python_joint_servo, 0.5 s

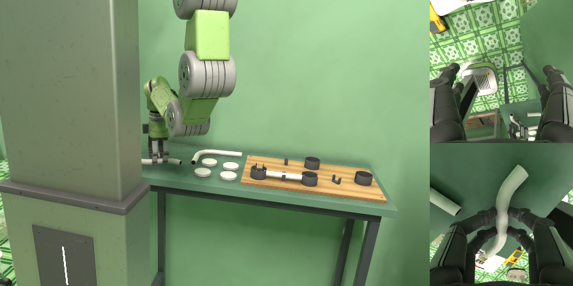R joints -38 -10 40 69 138 122 -40, 393 44 34, 1 0 -100, -82 -57 -1, 12, tips 19 -12 146, 18 16 146, -18 14 146, -18 -13 146. L joints 44 -18 86 48 113 156 -123, 376 483 225, 0 0 -100, 98 -20 0, 126, tips 18 74 147, 18 -74 147, -18 -74 147, -18 74 147. Torso joints 800. Base. Camera -661 -415 512, 92 22 -34, 25 -97 5
right.servo_j([-0.659, -0.182, 0.700, 1.212, 2.403, 2.134, -0.690])
right.gripper.move(0.012)
right.move_thumb(0.019, -0.012, 0.146)
right.move_index(0.018, 0.016, 0.146)
right.move_middle(-0.018, 0.014, 0.146)
right.move_ring(-0.018, -0.013, 0.146)
left.servo_j([0.768, -0.310, 1.498, 0.834, 1.970, 2.724, -2.138])
left.gripper.move(0.126)
left.move_thumb(0.018, 0.074, 0.147)
left.move_index(0.018, -0.074, 0.147)
left.move_middle(-0.018, -0.074, 0.147)
left.move_ring(-0.018, 0.074, 0.147)
torso.move(0.800)
base.move(0.000, 0.000, 0.000)

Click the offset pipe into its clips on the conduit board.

right.servo_j([-0.493, -0.375, 0.968, 1.294, 2.231, 2.411, -1.061])
right.gripper.move(0.000)
right.move_thumb(0.018, 0.027, 0.118)
right.move_index(0.018, -0.038, 0.101)
right.move_middle(-0.018, -0.038, 0.101)
right.move_ring(-0.018, 0.037, 0.104)
left.servo_j([0.767, -0.311, 1.499, 0.834, 1.969, 2.724, -2.138])
